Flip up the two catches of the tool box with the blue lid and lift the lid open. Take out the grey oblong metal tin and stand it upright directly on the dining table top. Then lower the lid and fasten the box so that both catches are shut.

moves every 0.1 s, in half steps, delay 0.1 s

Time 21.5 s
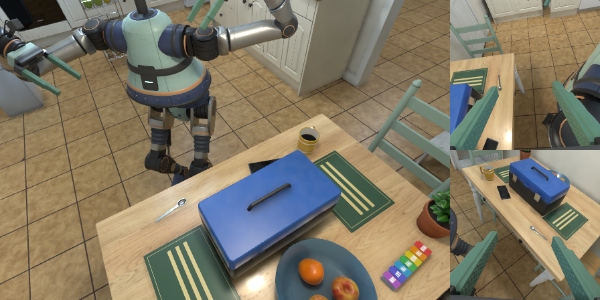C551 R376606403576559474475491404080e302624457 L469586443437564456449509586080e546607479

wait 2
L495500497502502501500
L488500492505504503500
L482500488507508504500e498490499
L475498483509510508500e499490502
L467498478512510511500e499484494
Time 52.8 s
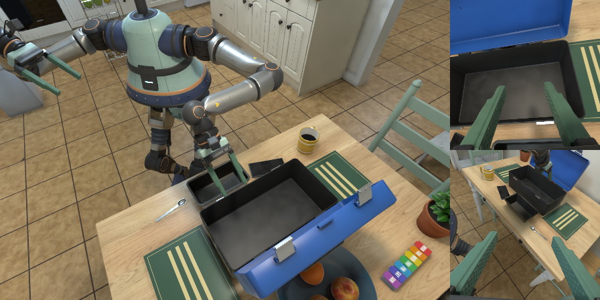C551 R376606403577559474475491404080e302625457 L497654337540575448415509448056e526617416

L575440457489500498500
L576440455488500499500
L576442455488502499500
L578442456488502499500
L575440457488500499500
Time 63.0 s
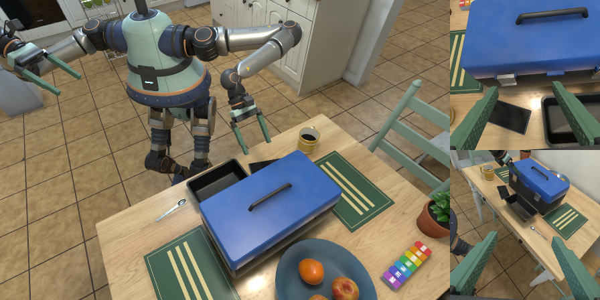C551 R376606403576559474475491404080e302625457 L515660380533577446414500448080e547608463

L498486503
hold
hold
hold
hold
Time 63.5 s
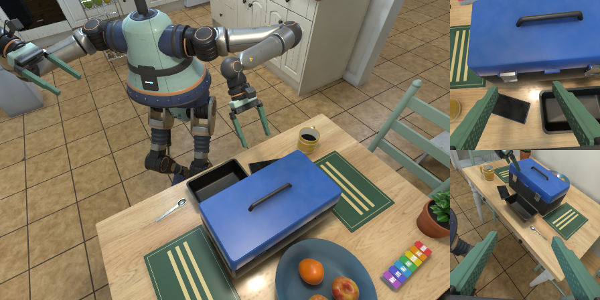C551 R376606403576559474475491404080e302625457 L514654382530581450414500448080e547608463

hold
hold
hold
hold
hold
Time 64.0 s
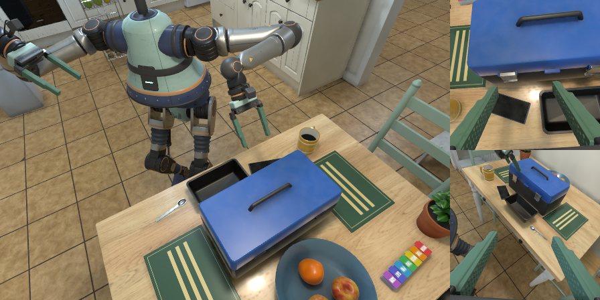C551 R376606403576559474475491404080e302625457 L514654382530581450414500448080e547608463

done
